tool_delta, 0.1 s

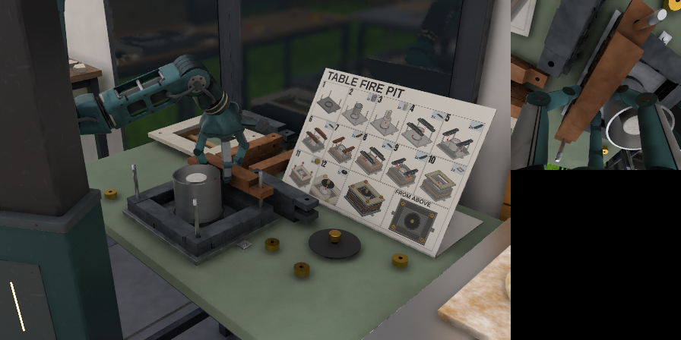R -78 513 1052, 0 100 -1, -73 0 -68, 42, tips 0 -34 153, 23 13 151, -24 14 151. Base. Camera 603, -1 44 90, 100 2 0

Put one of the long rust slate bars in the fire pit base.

R499499518501500500485t500517494i496489497m502490498 B500500500
